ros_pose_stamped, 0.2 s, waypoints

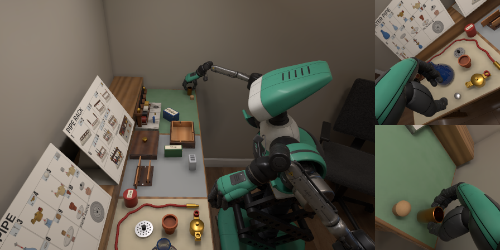R 413 -735 50, 1 -26 -97, 100 -2 1, 26, tips 15 26 124, 24 67 126, 7 66 125, -10 41 58, -21 40 53. L 374 360 262, 0 0 -100, -100 -1 0, 31, tips 15 -24 124, 23 -70 125, 6 -70 125, -10 -41 66, -21 -39 59. Base. Camera 533 805 867, -6 -80 -59, -100 4 5
right_pose: {position: {x: 0.4132, y: -0.7347, z: 0.0497}, orientation: {x: 0.708, y: 0.694, z: -0.089, w: 0.096}}
right_gripper: {position: 0.0259}
right_thumb: {thumb_x: 0.0152, thumb_y: 0.0256, thumb_z: 0.1241}
right_index: {index_x: 0.0241, index_y: 0.0673, index_z: 0.1256}
right_middle: {middle_x: 0.0065, middle_y: 0.0657, middle_z: 0.1254}
right_ring: {ring_x: -0.0095, ring_y: 0.0408, ring_z: 0.0578}
right_little: {little_x: -0.0211, little_y: 0.0402, little_z: 0.0526}
left_pose: {position: {x: 0.3736, y: 0.3602, z: 0.2624}, orientation: {x: 0.710, y: -0.704, z: -0.002, w: 0.001}}
left_gripper: {position: 0.0307}
left_thumb: {thumb_x: 0.0148, thumb_y: -0.0240, thumb_z: 0.1242}
left_index: {index_x: 0.0235, index_y: -0.0696, index_z: 0.1254}
left_middle: {middle_x: 0.0062, middle_y: -0.0698, middle_z: 0.1254}
left_ring: {ring_x: -0.0098, ring_y: -0.0405, ring_z: 0.0661}
left_little: {little_x: -0.0214, little_y: -0.0392, little_z: 0.0594}
base: {forward: 0.0000, left: 0.0000, turn_left: 0.000}

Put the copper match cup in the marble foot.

right_pose: {position: {x: 0.4196, y: -0.7287, z: 0.0723}, orientation: {x: 0.700, y: 0.702, z: -0.088, w: 0.097}}
right_gripper: {position: 0.0115}
right_thumb: {thumb_x: 0.0167, thumb_y: 0.0397, thumb_z: 0.1208}
right_index: {index_x: 0.0229, index_y: 0.0604, index_z: 0.1240}
right_middle: {middle_x: 0.0063, middle_y: 0.0596, middle_z: 0.1230}
right_ring: {ring_x: -0.0101, ring_y: 0.0414, ring_z: 0.0567}
right_little: {little_x: -0.0212, little_y: 0.0412, little_z: 0.0508}
left_pose: {position: {x: 0.3736, y: 0.3603, z: 0.2623}, orientation: {x: 0.710, y: -0.704, z: -0.002, w: 0.001}}
left_thumb: {thumb_x: 0.0147, thumb_y: -0.0240, thumb_z: 0.1242}
left_index: {index_x: 0.0235, index_y: -0.0693, index_z: 0.1253}
left_ring: {ring_x: -0.0098, ring_y: -0.0405, ring_z: 0.0662}
left_little: {little_x: -0.0214, little_y: -0.0395, little_z: 0.0596}
